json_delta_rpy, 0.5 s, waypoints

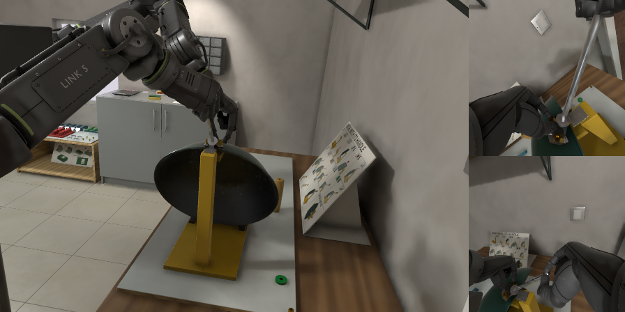R 524 -15 403, 0 72 -70, 100 -1 -1, 0, tips 14 30 90, 15 46 92, 5 37 56, -8 35 50, -18 34 45. L 535 100 318, 0 0 -100, -100 -7 0, 1, tips 12 -30 104, 13 -50 106, 5 -37 62, -8 -34 55, -18 -33 50. Base. Camera 661 -631 538, -12 94 -33, 99 15 8

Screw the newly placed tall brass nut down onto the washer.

{"right": {"position": {"x": 0.0, "y": 0.1, "z": 0.0}, "grip": 0.01, "thumb": {"thumb_x": 0.9, "thumb_y": 2.9, "thumb_z": -0.9}, "index": {"index_x": 0.2, "index_y": -2.6, "index_z": -1.2}, "middle": {"middle_x": 0.0, "middle_y": 0.1, "middle_z": 0.0}, "ring": {"ring_x": -0.1, "ring_y": 0.1, "ring_z": -0.1}, "little": {"little_x": 0.4, "little_y": 0.0, "little_z": -0.1}}, "left": {"position": {"x": -0.2, "y": -0.2, "z": -0.5}, "rotation": {"roll": 0.0, "pitch": 0.1, "yaw": 0.0}, "grip": 0.00, "thumb": {"thumb_x": 1.7, "thumb_y": -10.9, "thumb_z": -3.7}, "index": {"index_x": 2.2, "index_y": 12.0, "index_z": -4.7}, "middle": {"middle_x": 0.0, "middle_y": 0.0, "middle_z": -2.8}, "ring": {"ring_x": 0.0, "ring_y": 0.0, "ring_z": -2.0}, "little": {"little_x": 0.1, "little_y": 0.0, "little_z": -2.0}}}
